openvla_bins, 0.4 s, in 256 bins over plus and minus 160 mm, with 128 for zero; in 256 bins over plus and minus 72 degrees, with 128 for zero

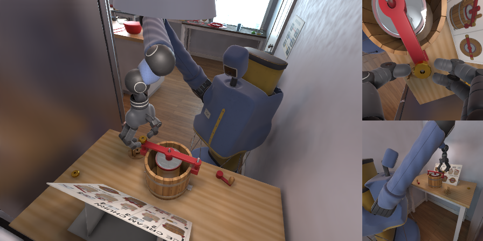R -155 81 687, -9 75 65, -74 39 -55, 39, tips 0 -33 158, 15 29 160, -15 29 160. Base. Camera 738, 8 -76 -65

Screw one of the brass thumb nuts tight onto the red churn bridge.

128 127 128 128 128 128 64 128 128 128 128 128 128 128 128 128 128 128 128
